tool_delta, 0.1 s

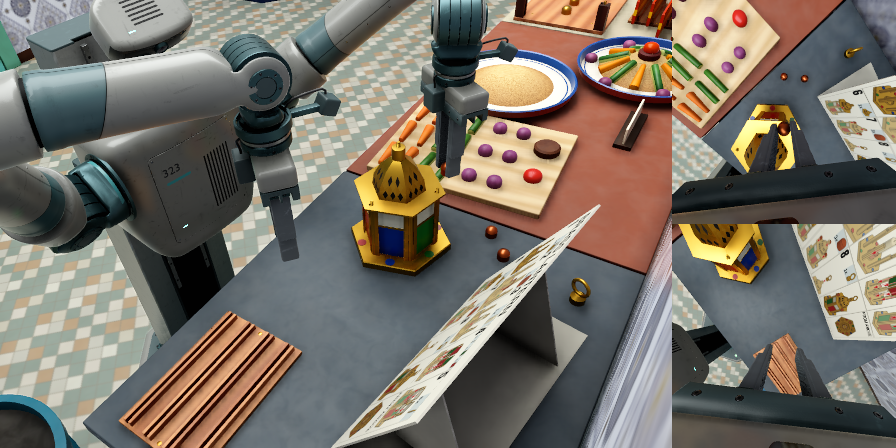R -116 552 584, 0 100 0, 25 0 -97, 42. L 147 602 802, -1 100 0, 38 0 -93, 22. Base. Camera 794, -5 67 74, 100 8 0

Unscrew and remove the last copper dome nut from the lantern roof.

R545466494500500484500 L554516482500501507493 B500500500
